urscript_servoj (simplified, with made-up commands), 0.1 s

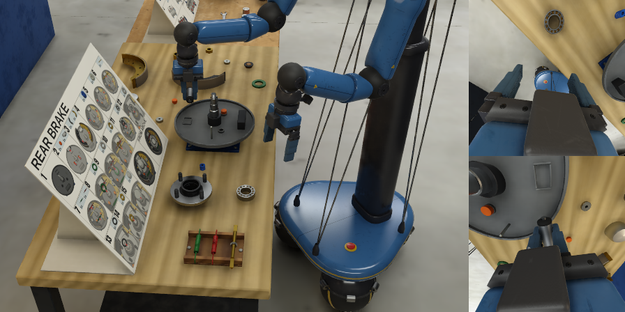R joints -6 29 73 0 -102 -61, 602 -164 960, 0 -1 -100, 92 -39 0, 24. L joints 5 9 109 0 -110 0, 501 252 997, 14 1 -99, 8 -100 0, 94. Torso joints 791. Base. Camera 1182 1396 2038, -33 -70 -63, -90 44 -1
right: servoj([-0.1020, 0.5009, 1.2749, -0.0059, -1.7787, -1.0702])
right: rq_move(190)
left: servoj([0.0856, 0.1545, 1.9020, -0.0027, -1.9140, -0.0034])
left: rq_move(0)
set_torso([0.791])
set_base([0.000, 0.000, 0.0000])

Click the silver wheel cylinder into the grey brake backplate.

right: servoj([-0.1772, 0.6084, 1.0973, 0.0031, -1.7058, -0.9236])
right: rq_move(254)
left: servoj([0.0857, 0.1539, 1.9030, -0.0019, -1.9143, -0.0032])
set_base([0.000, 0.000, -0.0002])
